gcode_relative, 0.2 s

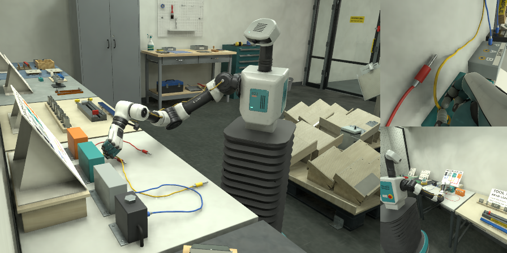R 567 -534 39, 45 -57 -69, 55 78 -30, 0, tips 19 35 106, 19 53 107, 7 43 65, -9 40 58, -21 40 53. Base. Camera 1589 324 612, -87 -39 -32, -42 91 3

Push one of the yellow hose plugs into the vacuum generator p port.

G91 G1 X5.1 Y-3.7 Z0.4 A0.0 B0.0 C0.0 S0.6
